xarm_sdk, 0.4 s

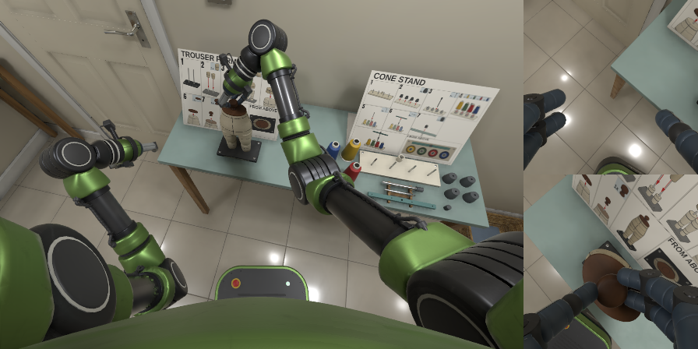R 643 96 1037, 26 24 -93, 67 -74 0, 18, tips 0 -19 144, 12 14 145, -12 18 145. L 472 379 990, 45 21 -87, 42 -91 -1, 82, tips 0 50 145, 12 -49 146, -12 -49 147. Base. Camera 98 2 1595, 46 0 -89, 1 -100 0
right.set_servo_cartesian([643.5, 96.4, 1036.6, -179.8, -21.1, 42.2])
right.set_gripper_position(122)
right.move_thumb(0.0, -19.0, 143.6)
right.move_index(11.5, 14.2, 145.2)
right.move_middle(-11.5, 18.0, 145.5)
left.set_servo_cartesian([471.6, 378.9, 990.3, -179.7, -29.7, 25.0])
left.set_gripper_position(550)
left.move_thumb(0.0, 50.0, 145.1)
left.move_index(11.5, -48.6, 146.4)
left.move_middle(-11.5, -48.7, 146.5)
base.move(0.0, 0.0, 0.0)

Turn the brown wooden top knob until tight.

right.set_servo_cartesian([643.2, 97.1, 1037.3, -179.9, -20.9, 33.1])
right.set_gripper_position(14)
right.move_thumb(0.0, -2.9, 136.9)
right.move_index(11.5, 1.1, 140.2)
right.move_middle(-11.5, 4.0, 140.6)
left.set_servo_cartesian([471.2, 378.9, 990.4, -179.6, -29.7, 25.0])
left.set_gripper_position(551)
left.move_thumb(0.0, 50.2, 145.1)
left.move_index(11.5, -48.7, 146.4)
left.move_middle(-11.5, -49.1, 146.5)
